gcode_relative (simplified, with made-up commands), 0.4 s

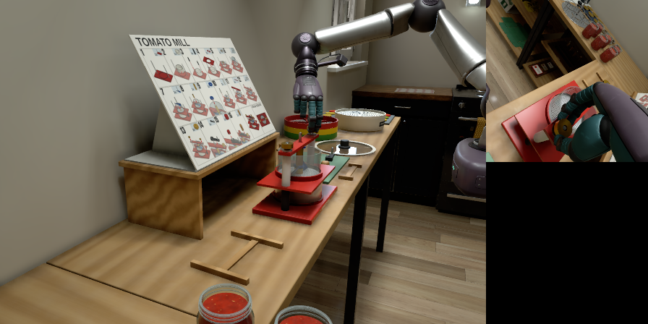R 506 97 186, 0 0 -100, -45 90 0, 19, tips 15 28 124, 24 61 125, 6 63 125, -9 41 58, -21 40 52. Base. Camera 195 1102 395, 44 -85 -29, -89 -46 0

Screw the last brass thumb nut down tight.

G91 G1 X0.5 Y0.7 Z-0.6 A-0.2 B0.1 C-46.7 S4.4
M100 (thumb) 0.0 -4.2 1.2
M100 (middle) 0.4 1.3 0.3
M100 (ring) -0.9 0.5 -0.5
M100 (little) -0.7 1.9 -1.8
